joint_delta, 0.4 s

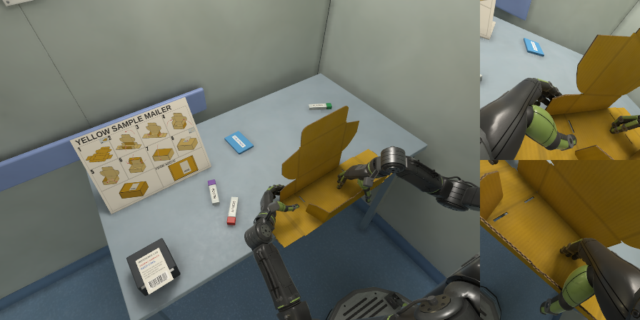R joints 39 14 -41 108 26 -105 36, 452 -50 810, -21 -3 -98, 95 22 -21, 96, tips 16 -8 123, 21 104 125, 4 106 125, -13 107 121, -28 104 102. L joints 22 33 -11 86 89 -56 19, 544 178 840, -3 -91 -41, -100 2 3, 73, tips 15 -3 124, 21 -91 125, 4 -91 125, -12 -91 122, -28 -93 108. Torso joints 340. Base. Camera 123 569 1687, 59 -30 -75, -50 -87 -5

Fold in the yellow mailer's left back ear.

R493499498477505506498500t499500500i500501500m501507499r500500500l500500500 L452513484598496481558501i500500500m500500500r500499500l500499500 B500500500
